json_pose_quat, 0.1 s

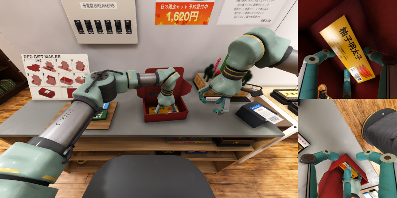R 423 -275 174, 4 1 -100, -44 90 -1, 46, tips 0 -31 133, 27 16 133, -27 16 133. L 520 -93 18, 0 0 -100, 100 10 0, 73, tips 0 53 147, 35 -21 147, -34 -21 147. Base. Head 0 42. Camera 110 -3 497, 74 0 -67, 0 -100 0
{"right": {"position": [0.423, -0.275, 0.174], "rotation": [0.023, -0.226, 0.974, -0.002], "gripper": 0.046, "thumb": [0.000, -0.031, 0.133], "index": [0.027, 0.016, 0.133], "middle": [-0.027, 0.016, 0.133]}, "left": {"position": [0.520, -0.093, 0.018], "rotation": [0.001, -0.672, -0.740, -0.002], "gripper": 0.073, "thumb": [0.000, 0.053, 0.147], "index": [0.035, -0.021, 0.147], "middle": [-0.034, -0.021, 0.147]}, "base": [0.000, 0.000, 0.000], "head": [-0.001, 0.731]}

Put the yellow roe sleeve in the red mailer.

{"right": {"rotation": [0.022, -0.226, 0.974, -0.003], "gripper": 0.047, "index": [0.028, 0.016, 0.132]}, "left": {"position": [0.520, -0.092, 0.019], "gripper": 0.093, "thumb": [0.000, 0.056, 0.147], "index": [0.046, -0.026, 0.147], "middle": [-0.047, -0.027, 0.147]}}
